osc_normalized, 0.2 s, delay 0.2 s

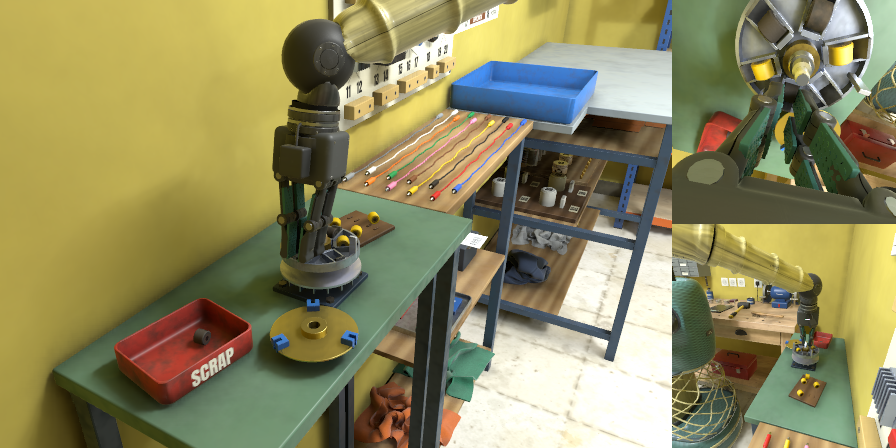R 750 -150 941, 3 21 -98, -100 9 -1, 13. Camera 473 424 1294, 33 -83 -46, -93 -37 -1

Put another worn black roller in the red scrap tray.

[0.041, 0.061, 0.208, 0.003, 0.000, -0.043, 1.00]
